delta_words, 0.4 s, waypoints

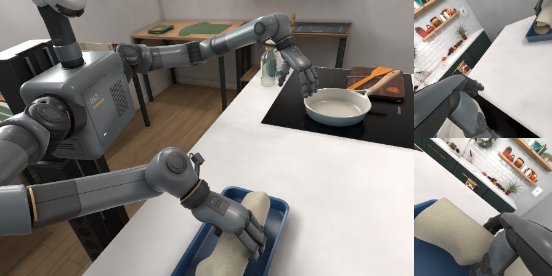R 15 526 366, 14 99 -7, 88 -15 -45, 65, tips 16 7 124, 27 88 125, 6 89 124, -16 89 121. L 259 437 892, 1 100 0, -58 0 81, 96, tips 17 13 122, 29 -106 124, 6 -107 125, -18 -107 121. Base. Camera 592, -6 57 82, 99 10 0

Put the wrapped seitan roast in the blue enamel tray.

R left 14 down 31 away 8 tipaway 0 close 15t501505501i500499501m500501501r500504500 L away 1t501500501i500500500m500500500r500500500 B500500500
